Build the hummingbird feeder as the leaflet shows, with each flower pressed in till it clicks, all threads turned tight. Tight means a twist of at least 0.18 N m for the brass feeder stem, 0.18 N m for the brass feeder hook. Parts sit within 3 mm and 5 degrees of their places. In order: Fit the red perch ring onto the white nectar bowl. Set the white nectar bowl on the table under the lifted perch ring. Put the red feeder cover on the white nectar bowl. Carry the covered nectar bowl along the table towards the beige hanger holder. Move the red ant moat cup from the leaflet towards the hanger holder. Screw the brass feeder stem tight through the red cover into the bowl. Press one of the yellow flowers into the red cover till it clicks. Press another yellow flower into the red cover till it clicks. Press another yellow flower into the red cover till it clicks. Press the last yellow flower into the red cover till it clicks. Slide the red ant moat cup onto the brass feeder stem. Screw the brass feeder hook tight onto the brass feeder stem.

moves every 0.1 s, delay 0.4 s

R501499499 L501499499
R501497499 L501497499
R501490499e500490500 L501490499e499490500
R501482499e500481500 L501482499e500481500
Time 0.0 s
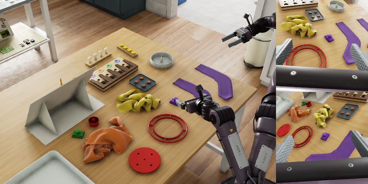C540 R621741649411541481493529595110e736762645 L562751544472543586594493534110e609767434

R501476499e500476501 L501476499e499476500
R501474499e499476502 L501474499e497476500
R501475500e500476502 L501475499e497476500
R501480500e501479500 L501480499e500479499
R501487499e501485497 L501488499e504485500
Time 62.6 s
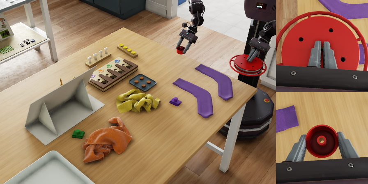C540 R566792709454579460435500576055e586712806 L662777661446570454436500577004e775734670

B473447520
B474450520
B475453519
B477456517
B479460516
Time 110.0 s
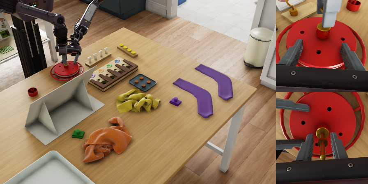C540 R384803690500600499521499402032e328692665 L386812699485537408401500517072e426751823

R500500500500448500500
R500500500500449501500
R500499500500448501500
R499500500500460500500
R499500500500481500500
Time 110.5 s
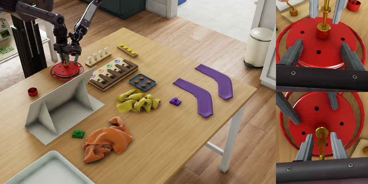C540 R384803690500600499594499465032e327692665 L386812699485537408401500516072e426751823

hold
hold
R499500499500500500468
hold
hold
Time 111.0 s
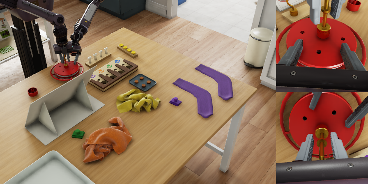C540 R384803690500600499592500539032e329687668 L386812699485537408401500516072e426751823

hold
hold
hold
R500500500501512500500
R500500500500533499500
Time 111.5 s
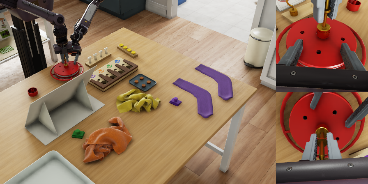C540 R384803690500600499592501540017e329687668 L386812699485537408401500516072e426751823

R500500500500548499500
R500500500500552499500
R500500500500552499500
R500500500500552499500
R500500500500552499500
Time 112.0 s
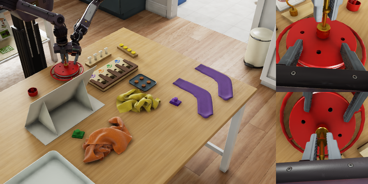C540 R384803690500600499600500508017e329689667 L386812699485537408401500516072e426751823

R500500500500552499500
R500500500500551499500e497510496
R500500500500551499500
R500500500500552500500
R500500500500552500500
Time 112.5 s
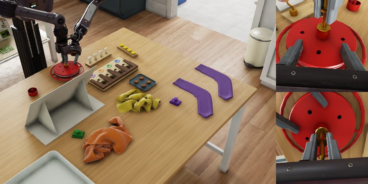C540 R384803690499600500561500420017e326697662 L386812699485537408401500516072e426751823

R499500500500552500500
R500500500500552500500
R500500500500552500500e502501501
R500500500500552500500e503497502
R500500500499552500500
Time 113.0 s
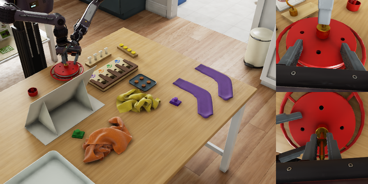C540 R384803690500600500467500406017e324704660 L386812699485537408401500516072e426751823

R500500500499552500500e502500501
R500500500500552500500
R500500500500552500500e500498500
R500500500500552500500e500498500
R500500500500552500500e500499500
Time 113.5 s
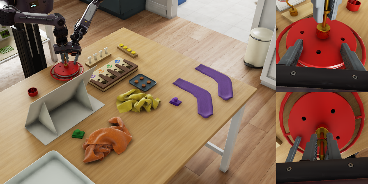C540 R384804690500600500403500476017e324707659 L386812699485537408401500516072e426751823

R500500500500552500500e502500501
R500500500500551500500
R500500500500552500500e502501501
R500500500500552500500e500498500
R500500500500552500500e499503499
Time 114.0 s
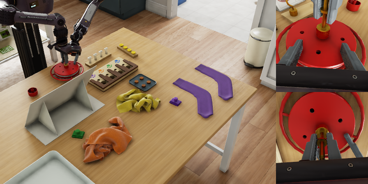C540 R384804690500600500427500568017e324706659 L386812699485537408401500516072e426751823

R500500500500552500500e500500500
R500500500500552500500e500499500
R500500500500552500500
R500500500500540500500
R500500500500519500500
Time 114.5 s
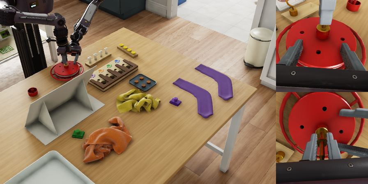C540 R384804690500600500517500598017e324707659 L386812699485537408401500516072e426751823

hold
hold
R500500500500500500515
hold
hold
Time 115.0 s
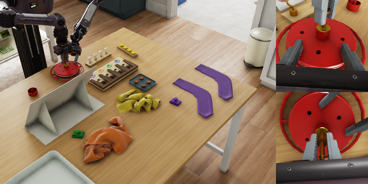C540 R384804690500600500574500567017e323709659 L386812699485537408401500516072e426751823

hold
R499500500500496500500
R498500500500478500500
R499500499500458500500e502489502
R500500499500450500500
R500500500500449500500
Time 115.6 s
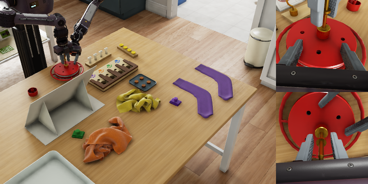C540 R385804690500600500574500568032e323709659 L386812699485537408401500516072e426751823

R499500501500448500500e504488504
R499500500500448500500
R499500500500448500500
R499500500500448500500e504487505
R499499499500448500500
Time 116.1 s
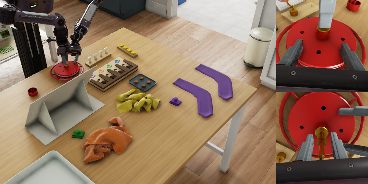C540 R384804690500600500501500600032e324705660 L386812699485537408401500516072e426751823

R500499499500449500500
R500500500500448500500e505487507
R499500500500448500500
R499500500500448500500e503493504
R499500500500448500500
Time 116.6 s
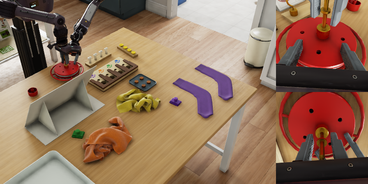C540 R384804690500600500417500556032e326698662 L386812699485537408401500516072e426751823

R499500500500448500500e501500501
R500500499500448500500
R499500499500449500500e499504498
R500499500500449500500
R499500500501449500500e500502499
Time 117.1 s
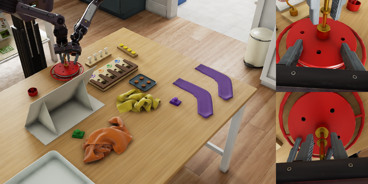C540 R384804690500600499408500460032e328692665 L386812699485537408401500516072e426751823

R499500500500448500500
R499500499500448500500e501503500
R500500500500448500500
R499500499500448500500e501503500
R499499500500448500500
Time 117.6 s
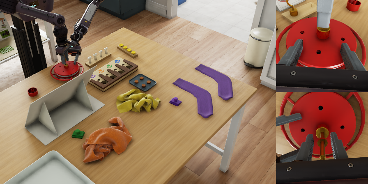C540 R384804690500600500482500402032e328693665 L386812699485537408401500516072e426751823

R499500500500448500500e501501500
R500500500500448500500e501502500
R500500499501449501500e500503499
R499500499500448501500
R499500500500448500500
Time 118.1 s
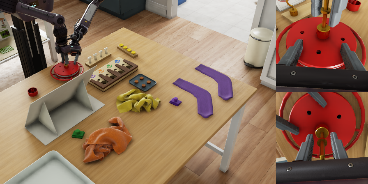C540 R384804690500600499573500431032e328692665 L386812699485537408401500516072e426751823

R500500500500452500500
R499500500500470500500
hold
hold
R500500499500500500468
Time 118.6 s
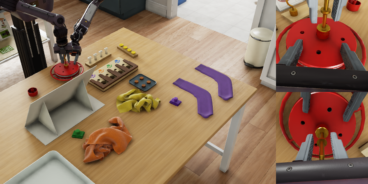C540 R384804690500600500597500523032e328690666 L386812699485537408401500516072e426751823

hold
hold
hold
hold
hold
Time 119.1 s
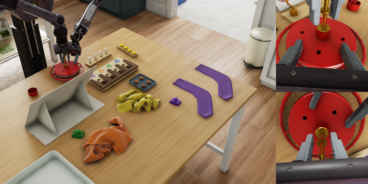C540 R384804690500600499592500540032e329689668 L386812699485537408401500516072e426751823

R499500500500504500500
R499500500500522500500
R499500500500542500500
R500500500500550499500
R500500500500551499500
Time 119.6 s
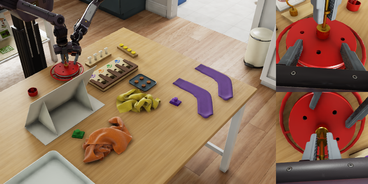C540 R384804690500600499592501539017e329689668 L386812699485537408401500516072e426751823

R500500500500552499500
R500500500500552499500
R500500500500552499500e497511495
R500500500500552499500
R500500500500552499500
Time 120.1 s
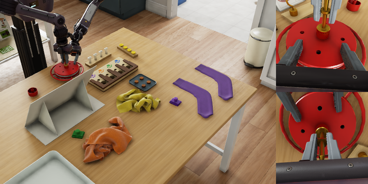C540 R384804690499600499591500460017e327694664 L386812699485537408401500516072e426751823

R500500500500552499500
R500500500500552500500
R500500500500552500500
R500500500500552500500e500509499
R500500500500552500500e500500500
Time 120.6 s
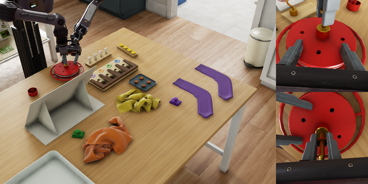C540 R384804690500600500516500401017e325702661 L386812699485537408401500516072e426751823

R500500500500552500500e500499500
R500500500499552500500e501502500
R500500500499552500500e502498501
R499500500500551500500
R499500500500552500500e499502499
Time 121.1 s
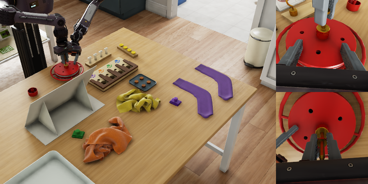C540 R384804690500600500426500433017e324706659 L386812699485537408401500517072e426751823

R499500500500552500500e502500501
R499500500500552500500e502501501
R499500500500552500500e500499500
R499500500500552500500
R500500500500552500500e500498500
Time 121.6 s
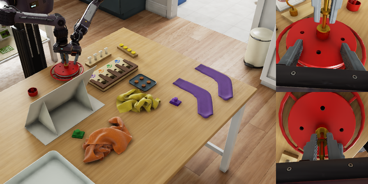C540 R384804690500600500403500525017e324707659 L386812699485537408401500516072e426751823

R499500500500552500500
R499500500500552500500e499502499
R499500500500551500500e500497500
R499500500500551500500
R499500500500552500500e498508498
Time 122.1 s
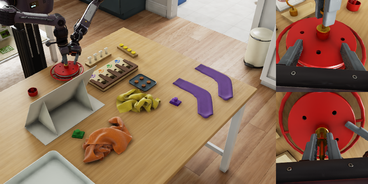C540 R384804690500600500468500595017e324707659 L386812699485537408401500517072e426751823

R499500500500549500500
R499500500500530500500
R499500500500510500500
hold
hold
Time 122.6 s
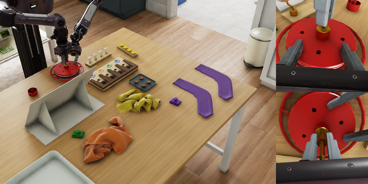C540 R384804690500600500561500579017e323709659 L386812699485537408401500517072e426751823

R499500500500500500515
hold
hold
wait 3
R500499499500488500500
R500499500500467500500e503491502
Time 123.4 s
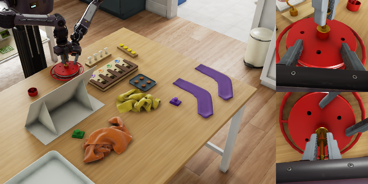C540 R384804690500600500574500567022e323710658 L386812699485537408401500516072e426751823

R500500500500453500500
R500500500500449500500
R499500500500448500500e503489503
R500499500500448500500
R499500500500448500500e505488505
